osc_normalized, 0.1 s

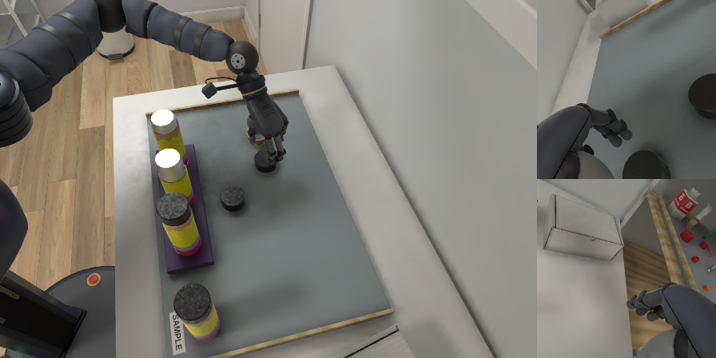R 465 -197 253, 0 0 -100, 100 0 0, 96, tips 15 -12 123, 21 106 124, 4 106 125, -13 107 122, -28 104 102. L 482 461 77, -2 -1 -100, -77 63 1, 68, tips 15 -5 124, 24 -88 125, 7 -88 125, -10 -41 65, -21 -39 59. Base. Camera 604 -95 772, -11 56 -83, 98 22 2

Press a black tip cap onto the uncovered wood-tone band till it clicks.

[0.000, 0.000, 0.000, 0.000, 0.000, 0.000, -1.00, 0.000, 0.000, 0.000, 0.000, 0.000, 0.000, 0.000, 0.000, 0.000, 0.000, 0.000, 0.000, 0.000, 0.000, 0.000, 0.010, 0.000, -0.008, 0.013, -0.007, 0.000, -0.42, 0.000, 0.000, 0.000, 0.000, 0.000, 0.000, 0.000, 0.000, 0.000, 0.000, 0.000, 0.000, 0.000, 0.000, 0.000, 0.000, 0.000, 0.000]
